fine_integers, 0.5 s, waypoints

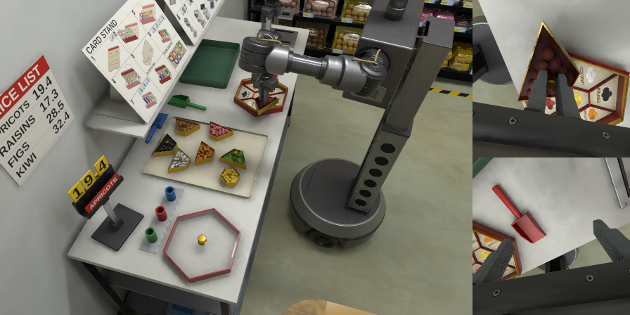R 589 -241 203, 0 0 -100, -17 -98 0, 110. L 456 174 122, 0 1 -100, 96 -28 -1, 13. Base. Camera 69 1313 1186, 26 -57 -78, -91 -41 -1
58932,-24109,20343,-31290,2757,-50,11000,45596,17402,12245,-25053,-18821,-27,1317,0,0,0

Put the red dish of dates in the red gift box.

58911,-24076,20352,-31289,2757,-52,11000,43446,4008,10691,-18612,-25161,-39,0,2,0,4
